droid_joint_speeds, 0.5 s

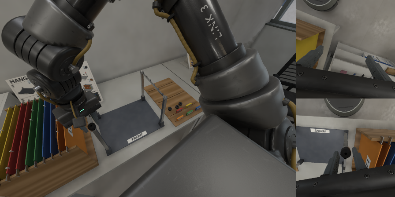R joints 138 -3 -124 116 -38 29 -161, 406 -16 277, 0 0 -100, -15 99 0, 33. L joints -25 127 28 120 -70 27 142, 409 442 302, 0 0 -100, 0 100 0, 110. Torso joints 705. Base. Head -38 47. Camera 113 -49 642, 54 -42 -73, -62 -79 0

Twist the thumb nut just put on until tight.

[-0.09, 0.05, 0.13, -0.01, -0.19, -0.02, 1.57, 0.87, 0.00, 0.00, 0.00, 0.00, 0.00, 0.00, 0.00, 0.00, -0.001, 0.000, 0.000, 0.000, 0.00, 0.00]
